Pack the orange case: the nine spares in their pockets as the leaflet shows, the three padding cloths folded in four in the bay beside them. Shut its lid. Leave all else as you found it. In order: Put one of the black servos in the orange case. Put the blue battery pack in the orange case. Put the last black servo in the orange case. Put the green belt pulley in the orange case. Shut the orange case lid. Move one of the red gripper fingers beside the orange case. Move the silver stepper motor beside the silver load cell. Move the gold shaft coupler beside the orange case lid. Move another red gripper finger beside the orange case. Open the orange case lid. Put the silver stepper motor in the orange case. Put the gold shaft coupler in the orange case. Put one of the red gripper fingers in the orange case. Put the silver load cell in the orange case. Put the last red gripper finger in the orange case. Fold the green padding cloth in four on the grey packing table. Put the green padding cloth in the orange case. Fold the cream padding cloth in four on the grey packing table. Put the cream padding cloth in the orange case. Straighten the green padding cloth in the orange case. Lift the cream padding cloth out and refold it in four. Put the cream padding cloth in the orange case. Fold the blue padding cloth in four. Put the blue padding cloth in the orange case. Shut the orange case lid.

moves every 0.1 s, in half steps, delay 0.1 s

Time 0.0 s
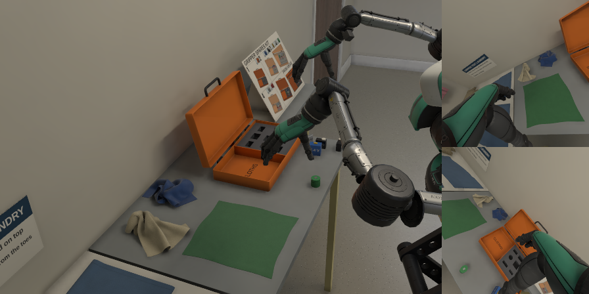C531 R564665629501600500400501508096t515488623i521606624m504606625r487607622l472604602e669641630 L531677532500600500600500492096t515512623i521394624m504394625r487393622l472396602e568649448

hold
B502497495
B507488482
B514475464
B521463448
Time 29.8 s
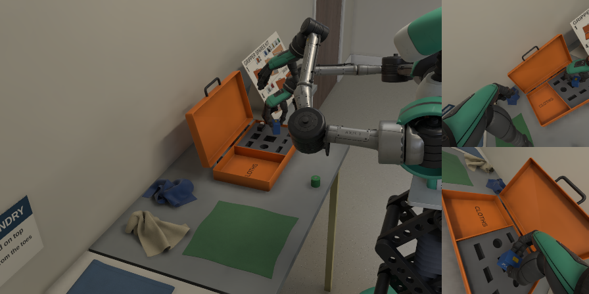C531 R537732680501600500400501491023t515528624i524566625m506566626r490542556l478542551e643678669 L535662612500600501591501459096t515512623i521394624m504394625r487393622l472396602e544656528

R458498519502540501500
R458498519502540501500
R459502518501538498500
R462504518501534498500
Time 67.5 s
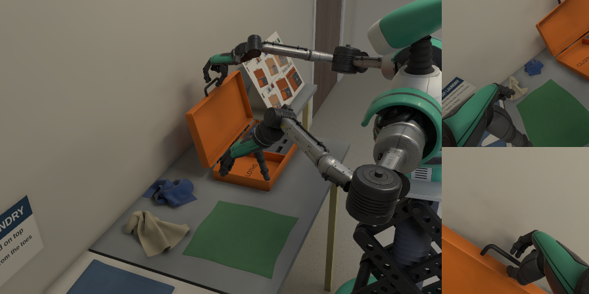C531 R480688685470594514414467540023t515528625i523566625m506566625r490540566l479539559e599667670 L503693538500600500590500456096t515512623i521394624m504394625r487393622l472396602e565651451

hold
hold
hold
Rt500505499i500497500m500496500
Rt500505499
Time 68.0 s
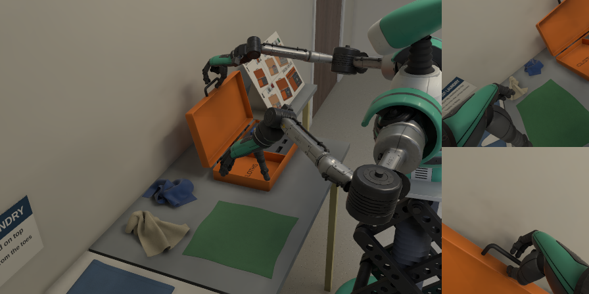C531 R479689685470594514414467540023t515528625i523566625m506565625r490540566l479539559e598667670 L503693538500600500590500456096t515512623i521394624m504394625r487393622l472396602e565651451

Rt500504500i500497500m500496500
Rt500500501m501500500
Rt500505499i500498500m500497499r500500499
Rt500501500i500499500m500499500r499500500
Rt500505499m500498500
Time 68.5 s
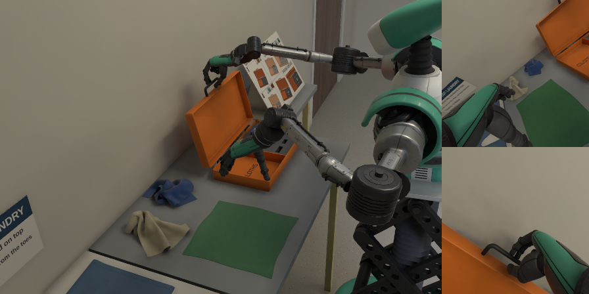C531 R479689685470594514414467540015t515532625i523562625m506562625r490540566l479539559e598667670 L503693538500600500590500456096t515512623i521394624m504394625r487393622l472396602e565651451

Rt501511497i500496499m500496499r500500498l500500498
Rt500501500i500501500m500499500r500500501l500500501
Rt500496501i500499501m500501501r500500501l500500501
Rt500494501m500503501
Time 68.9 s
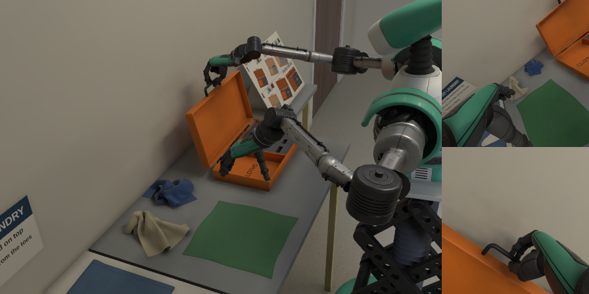C531 R479689685470594514414467540006t515538623i523560624m506558624r490540565l478539558e598667670 L503692538500600500590500456096t515512623i521394624m504394625r487393622l472396602e565651451

hold
Rt500499500
R505498497
R511496493
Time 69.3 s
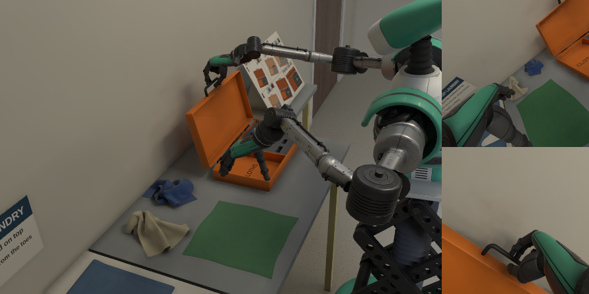C531 R479689685470594515414467540013t515532624i523560626m506561625r490540566l478539560e598667670 L503693538500600500590500456096t515512623i521394624m504394625r487393622l472396602e565651451

R522494489502500501500
R532490483
R546488476502500504500
R557488472503500505500i500499499m500499500
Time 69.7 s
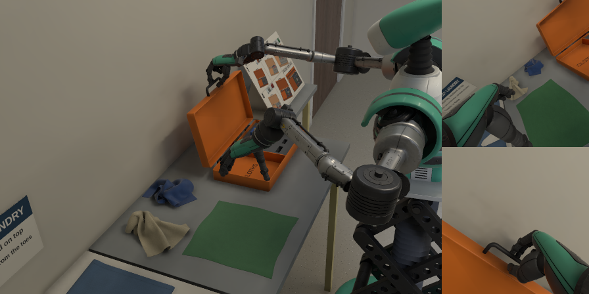C531 R483688683469594515415466539014t515533624i523561626m506562626r490540566l478539560e602669672 L503693538500600500590500456096t515512623i521394624m504394625r487393622l472396602e565651451

R564490470502500507500e553510533
R567494469501500506500e557506531
R567498469502500504500
R564502470502500504500
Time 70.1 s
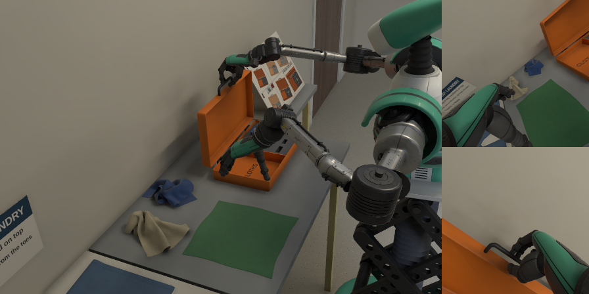C531 R495686677465592517417461539013t515533624i524561625m506561626r490540566l478539560e613671679 L503692538500600500590500456096t515512623i521394624m504394625r487393622l472396602e565651451

R564508470502500504500
R564510470503500505500
R560512472503500505500
R553512476502500504500
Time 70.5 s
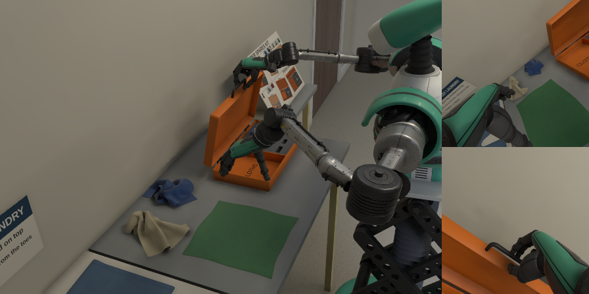C531 R508687671461590519418457538013t515533624i524561625m506561626r490540566l478539560e624673683 L503693538500600500590500456096t515512623i521394624m504394625r487393622l472396602e565651451

R541512482500500503500
R529510487
R515506491
R505502497
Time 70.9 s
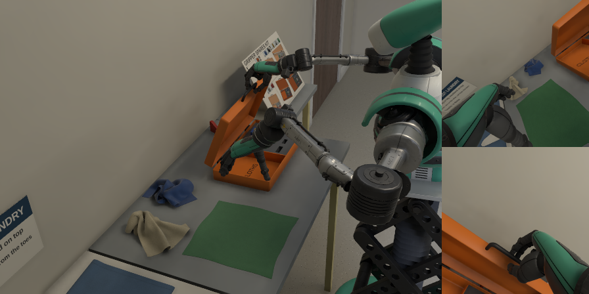C531 R516689667459589520420454538013t515533624i524560625m506561626r490540566l478539560e632675685 L503692538500600500590500456096t515512623i521394624m504394625r487393622l472396602e565651451

hold
hold
hold
R507502498502500501500
R515506494
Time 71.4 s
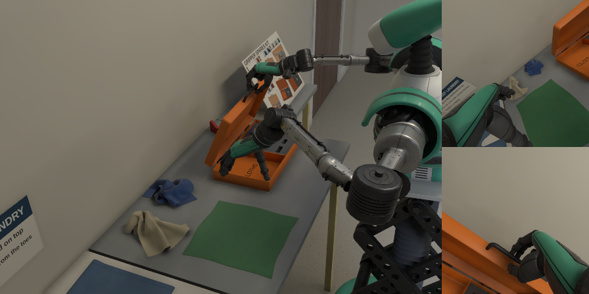C531 R517689666459589520419454538013t515533624i523560625m506561626r490540566l478539560e632675685 L503692538500600500590500456096t515512623i521394624m504394625r487393622l472396602e565651451

R530514489502498504500e531496507
R541522482501498506500e540498507
R551530480502500507500e548498508
R556536476503500505500
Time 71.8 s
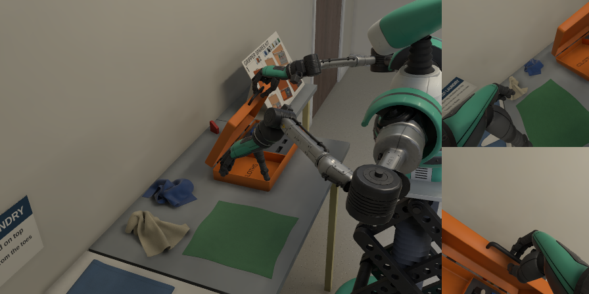C531 R523693663456587521421451537013t515533624i523560625m506561626r490540566l478539560e637674686 L503693538500600500590500456096t515512623i521394624m504394625r487393622l472396602e564651451

R557542475503500505500
R554544475503500505500
R550548477503500505500
R549550478502500507500
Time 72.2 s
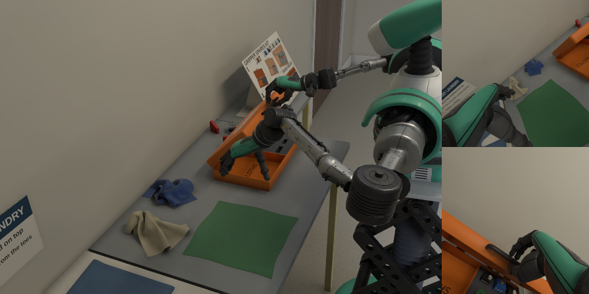C531 R534701658452585523423447536013t515532624i523560625m506561626r490540566l478539560e647675686 L503692538500600500590500456096t515512623i521394624m504394625r487393622l472396602e565651451

R546554479502500507500
R545556480503500505500t500501500
R540558483503500505500
R537562484503500505500t500502500
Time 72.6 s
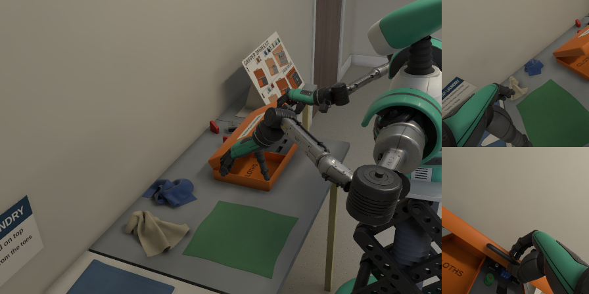C531 R544712654449582525425443534014t515532625i523560625m506561626r490540566l478539560e655676685 L503692538500600500590500456096t515512623i521394624m504394625r487393622l472396602e565651451

R533566486502500507500
R530566486502500507500
R526560488502500504500
R520552491502500504500t499503499
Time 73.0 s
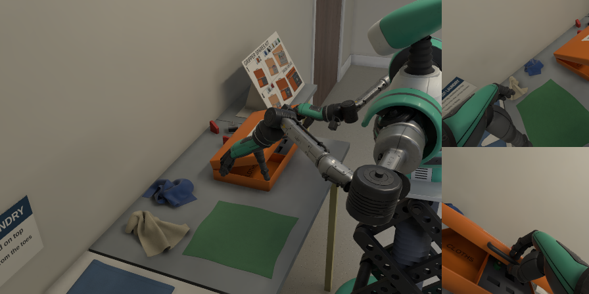C531 R550725651445579526428439533013t515532625i523560625m506561626r490540566l478539560e659680683 L503692538500600500590500456096t515512623i521394624m504394625r487393622l472396602e565651451

R512538495502500504500e499510494
R508524496
R504510498
Rt500502499
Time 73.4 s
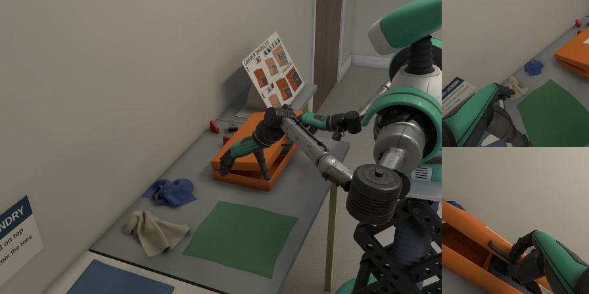C531 R553732650443578527429437532012t515533624i523560625m506561626r490540566l478539560e659682682 L503692538500600500590500456096t515512623i521394624m504394625r487393622l472396602e565651451

R500500500
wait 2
R500500500
R501504498
R503510497502500501500
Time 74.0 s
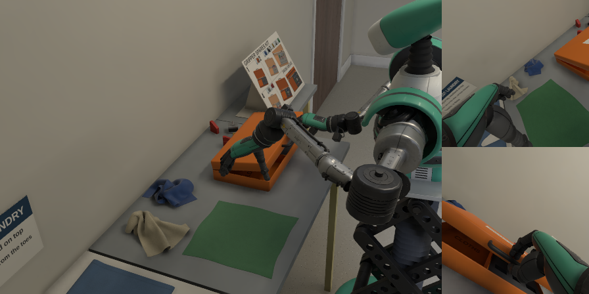C531 R553732650443578527429437532012t515533624i523560625m506561626r490540566l478539560e659683682 L503693538500600500590500456096t515512623i521394624m504394625r487393622l472396602e565651451

R504516498t500501500
R505520497500500503500
R505522497t501501500
R505524497500502503500
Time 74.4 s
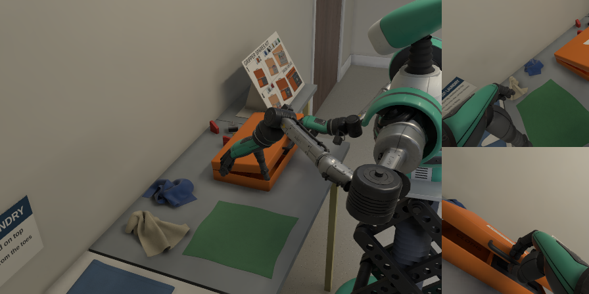C531 R553735649442577527430436532013t514533624i523560625m506561626r490540566l478539560e659684681 L503692538500600500590500456096t515512623i521394624m504394625r487393622l472396602e565651451

R505524497
R504526498502500501500t501502500
R503524497
R503522497500500503500
